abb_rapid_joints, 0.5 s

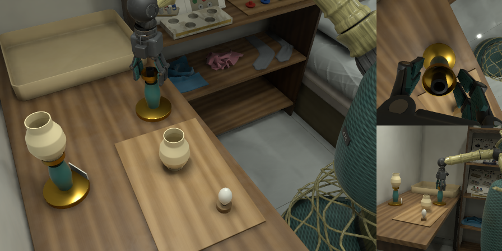R joints 132 29 48 91 -52 -75 150, 793 -148 947, -1 0 -100, -96 29 1, 72. Torso joints 438. Base. Camera 611 720 1597, 5 -71 -70, -100 -7 0
MoveAbsJ [132.5,28.7,47.9,91.1,-52.3,-74.9,149.8], vmax, fine, tool0;
g_MoveTo 71.7;
Set_torso [438.2];
Set_base [0.0,0.0,0.0];

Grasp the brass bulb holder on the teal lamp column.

MoveAbsJ [128.0,31.8,55.8,91.1,-58.2,-79.7,105.1], vmax, fine, tool0;
Set_base [-0.1,0.0,0.0];
